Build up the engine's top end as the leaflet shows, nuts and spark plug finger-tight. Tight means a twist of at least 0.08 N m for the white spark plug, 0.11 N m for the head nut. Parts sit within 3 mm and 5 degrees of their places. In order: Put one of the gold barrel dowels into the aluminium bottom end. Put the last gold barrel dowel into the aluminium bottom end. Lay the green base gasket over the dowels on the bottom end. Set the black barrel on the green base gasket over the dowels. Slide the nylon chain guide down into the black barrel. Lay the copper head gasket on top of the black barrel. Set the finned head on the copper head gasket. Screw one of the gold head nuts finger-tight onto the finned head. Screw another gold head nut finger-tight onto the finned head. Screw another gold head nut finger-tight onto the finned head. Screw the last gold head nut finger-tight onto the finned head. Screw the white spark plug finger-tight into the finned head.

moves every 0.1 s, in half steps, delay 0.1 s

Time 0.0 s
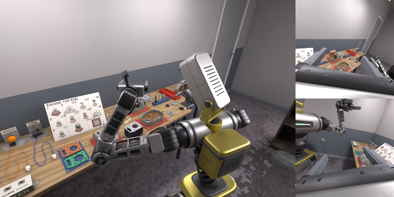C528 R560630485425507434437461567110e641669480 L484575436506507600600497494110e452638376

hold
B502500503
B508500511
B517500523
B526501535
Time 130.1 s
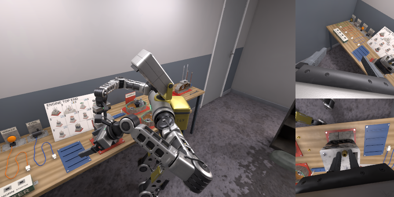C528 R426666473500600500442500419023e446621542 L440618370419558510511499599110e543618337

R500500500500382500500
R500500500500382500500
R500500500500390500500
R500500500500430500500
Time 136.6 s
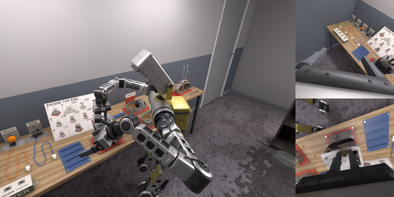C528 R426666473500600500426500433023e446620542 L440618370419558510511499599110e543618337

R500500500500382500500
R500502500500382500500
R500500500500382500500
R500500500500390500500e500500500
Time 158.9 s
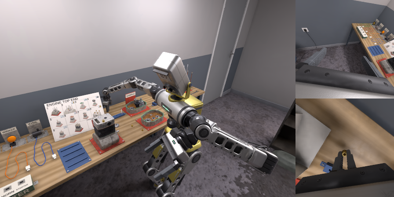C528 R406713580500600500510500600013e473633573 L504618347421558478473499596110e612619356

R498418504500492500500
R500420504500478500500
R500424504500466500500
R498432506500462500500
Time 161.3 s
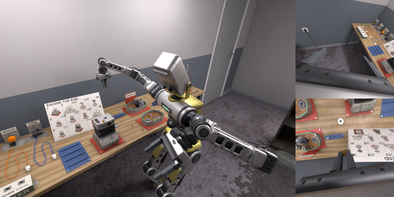C528 R413639549500600500438500422013e474613573 L504618347421558478473499596110e612618356

R522524397500414500500
R524528395500416500500
R524530395498418500500e481480477
R524532397498420500500
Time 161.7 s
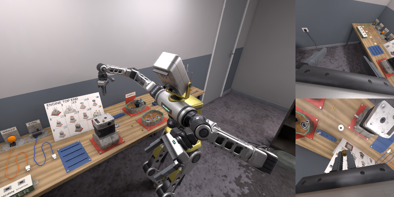C528 R417644527500600501496501400013e471612570 L504618347421558478473499596110e612618356

R524534399498422500500
R522540399498426500500
R522544401498430500500
R520544415498438500500e472484457
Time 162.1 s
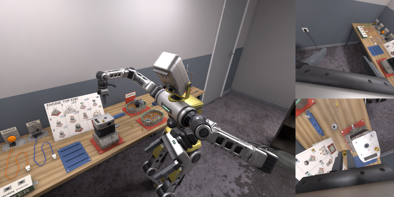C528 R422652505500600500551500414013e465607564 L504618347421558478473500596110e612618356

R515544437498452500500
R508532462500470500500
R503516486500486500500
hold
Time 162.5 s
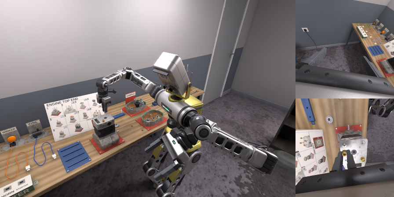C528 R425660493501600500575500434013e460605556 L504618347421558478473499596110e612619356

hold
hold
hold
R500500500
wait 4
R512506510
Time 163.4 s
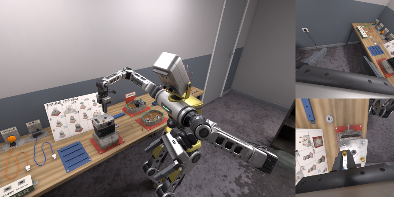C528 R425660494500600500575500434013e460606556 L504618347421558478473499596110e612619356

R521510519500500502500
R515508517
R506502506
hold
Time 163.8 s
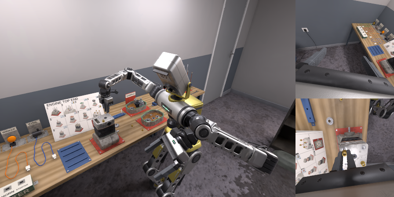C528 R428661496499600500575500434013e462607560 L504618348421558478473500596110e612619356

hold
R500506500
R500514500500500498500
R500520500
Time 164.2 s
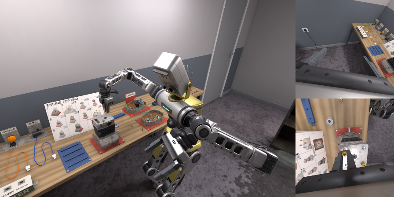C528 R428662496500600500575500434013e462608560 L504618347421558478473499596110e612619356

R500520500
R500514500
hold
hold
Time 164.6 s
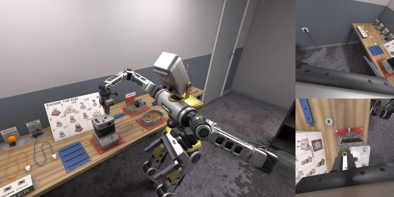C528 R428665496500600500575500434013e462609560 L504618347421558478473499596110e612619356

R498500500500546500500
R498500500500594500500e502492500
R498500500500612500500
R500500500500612500500
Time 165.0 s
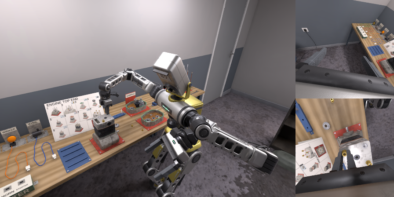C528 R428665496501600500549500413013e462608560 L504618347421558478473499596110e612618356

R500500500500614500500e502494500
R500500500500614500500e500502500
R500500498500612500500
R500500498500612500500
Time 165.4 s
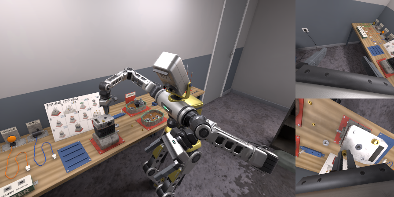C528 R428665497500600500469500405013e462608560 L504618347421558478473500596110e612618356

R500500498500614500500
R500500498500614500500
R500500498500614500500e502490498
R500500496500614500500
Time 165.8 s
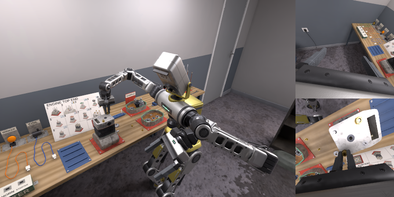C528 R428666497500600500409500460013e462608560 L504618348421558478473500596110e612619356

R498500496500612500500e498506500
R498500496500612500500
R498500496500614500500
R498500496500614502500
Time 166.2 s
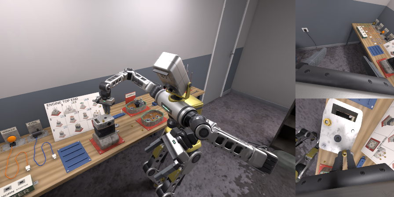C528 R428666497501600500409501540013e462608560 L504618348421558478473500596110e612619356

R498500496500614502500e502492500
R496500496500614502500
R496500496500612500500
R496500498500612500500
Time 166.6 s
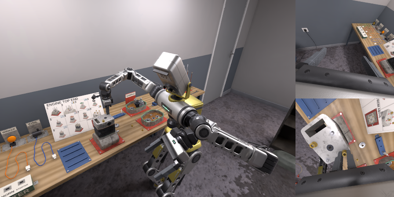C528 R428666497501600500469500595013e462607560 L504618347421557478473499596110e612619356

R496500498500614502500
R496500498500614502500
R496500498500614502500
R496500498500614502500
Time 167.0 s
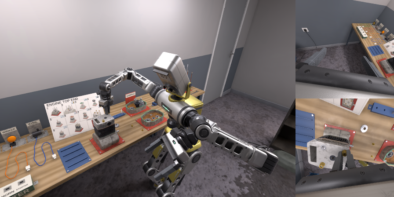C528 R428666496501600500550500587013e462607560 L504618347421558478473499596110e612619356

R496500500500614500500
R496500500500612500500
R496500500502612500500e500490496
R496500500502606500500
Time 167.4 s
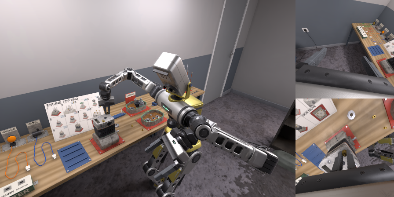C528 R428666496501600500598500521013e462608560 L504618347421558478473499596110e612619356

R498500500500568500500
R498500500500526500500
hold
hold
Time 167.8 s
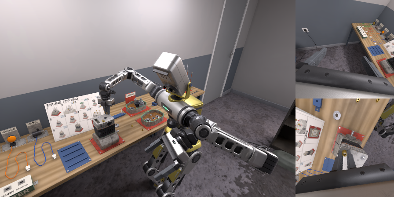C528 R428666496501600500596499471013e462606559 L504618347421558478473499596110e612618356

R498500500500500500510
hold
hold
hold
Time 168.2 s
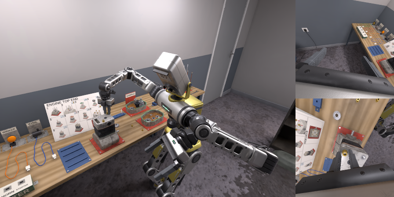C528 R428666496501600500595499470023e462606559 L504618347421558478473499596110e612618356

R502500500500490500500
R502500500500450500500
R500500502500408502500e500502500
R500500502500388502500
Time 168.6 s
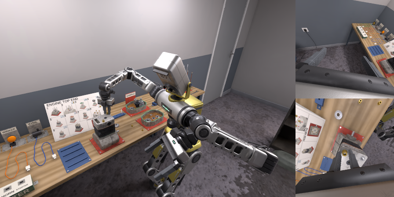C528 R428666496501600500599499485023e462607559 L504618347421558478473499596110e612618356

R502500500500382500500
R502500500500382500500
R500500500500382500500e500502500
R500500500500382500500
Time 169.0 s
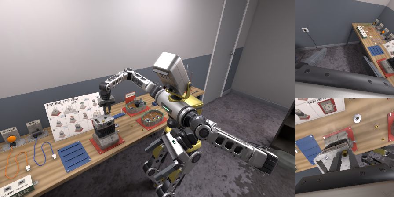C528 R428666496500600500576500564023e462608560 L504618347421558478473499596110e612619356

R500500500500382500500
R500500500500382500500
R500500500500382500500e500502502
R500500500500382500500
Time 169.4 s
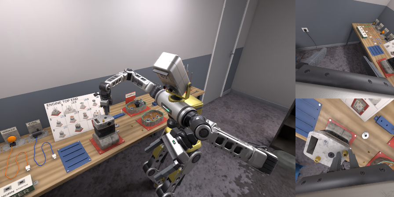C528 R428666496500600500500500600023e462609560 L504618347421558478473499596110e612619356

R500500500500382500500
R500502500500382500500e500504502
R498500500498382500500
R500500500500380500500
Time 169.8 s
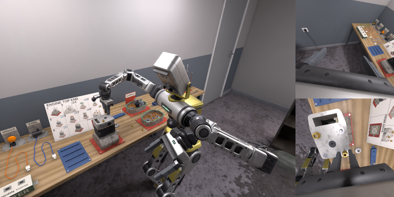C528 R428666496500600500423500564023e461610560 L504618347421558478473499596110e612618356

R500500500500382500500
R500500500500382500500e500500500
R500500500500382500500
R500498500500382500500
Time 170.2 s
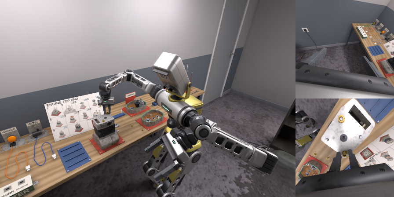C528 R428666496500600500402500483023e461611560 L504618347421558478473499596110e612618356

R500500500500382500500
R500500500498382500500e500502500
R500500500500382500500
R500500500500382500500
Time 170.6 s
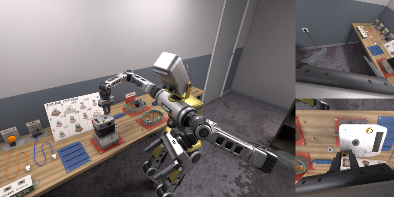C528 R428666496500600500450500413023e461612560 L504618347421558478473499596110e612618356

R500502500500388500500e500502500
R500500500500430500500
R500498500500474500500
hold
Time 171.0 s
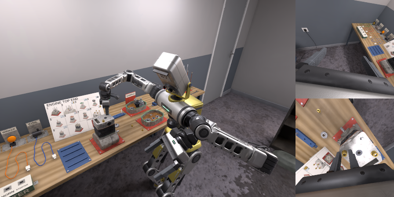C528 R428666496500600500521500402023e461612560 L504618347421558478473499596110e612619355

hold
R500500500500502500477
hold
R500500500500500500500
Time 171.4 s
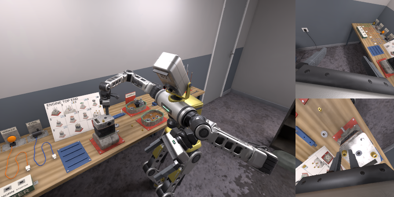C528 R428666496500600500523500403021e461612560 L504618347421558478473499596110e612619355

hold
R500500498500508500500
R500500498500548500500
R500500498500592500500
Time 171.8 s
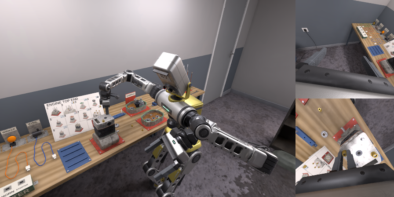C528 R428666497500600500520500402013e461612560 L504618348421558478473499596110e612619355

R500502498500614500500e502494502
R500502498500618500500
R500502498500618500500
R500502498500618500500
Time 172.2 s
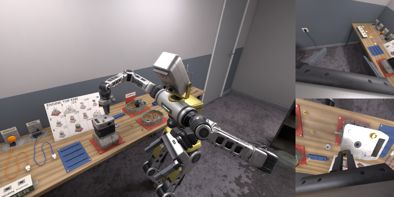C528 R428666497500600500448500415013e461612560 L504618347421557478473499596110e612618356

R500500498500618500500e502492500
R500500498500618500500
R500500498500620500500
R500500498500620500500
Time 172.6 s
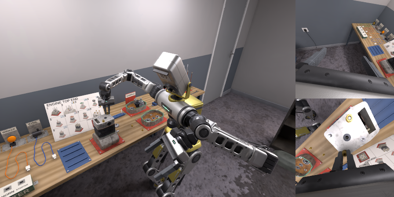C528 R428666497500600500401500484013e462611560 L504618347421558478473500596110e612618356

R500500498500618500500e500492496
R498500498500618500500
R498500498500618500500
R498500498500618500500e500494498
